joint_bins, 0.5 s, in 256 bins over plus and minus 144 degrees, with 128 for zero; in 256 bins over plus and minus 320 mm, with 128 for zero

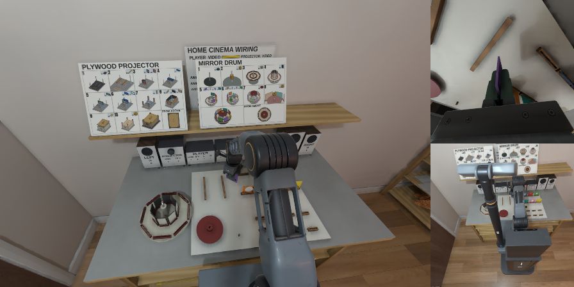R joints -2 39 95 1 47 -49, 552 21 89, -1 1 -100, 78 -63 -1, 2. Torso joints 481. Base. Head -6 39. Camera 25 158 740, 77 -8 -63, -10 -100 0

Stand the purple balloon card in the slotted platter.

119 119 141 130 124 164 0 128 128 128 128 128 128
